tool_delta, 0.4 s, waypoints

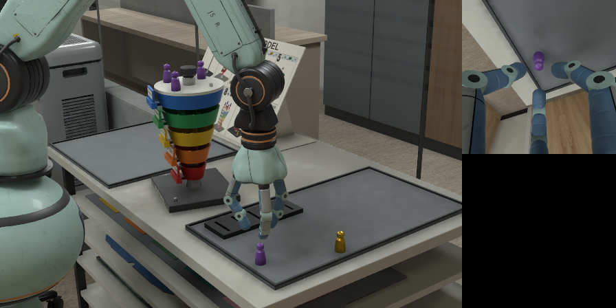R 37 527 1072, 0 100 0, 93 0 -35, 35, tips 0 -26 146, 22 13 147, -22 13 147. Base. Camera 1389, -1 34 94, 100 3 0

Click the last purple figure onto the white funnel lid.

R499499555500500500500t500500500i500500500m500500500 B500500500
